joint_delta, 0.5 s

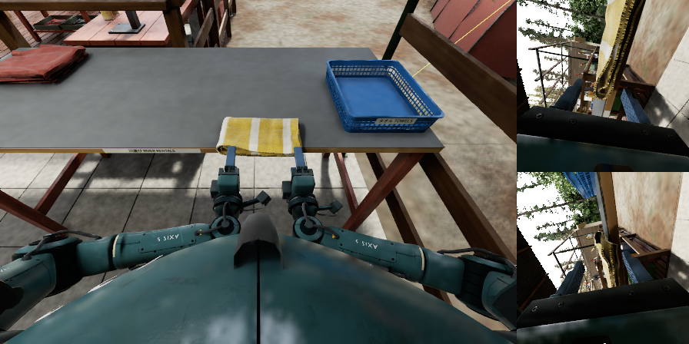R joints 25 33 -74 109 -56 -71 4, 484 -104 801, 100 -1 -4, -4 -2 -100, 70. L joints 32 28 -82 106 -54 -78 3, 485 71 804, 100 1 -4, -4 4 -100, 70. Torso joints 321. Base. Head 0 52. Camera 104 0 1242, 62 0 -79, 0 -100 0

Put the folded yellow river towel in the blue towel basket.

R505493502472496514516500 L525495489482522504454500
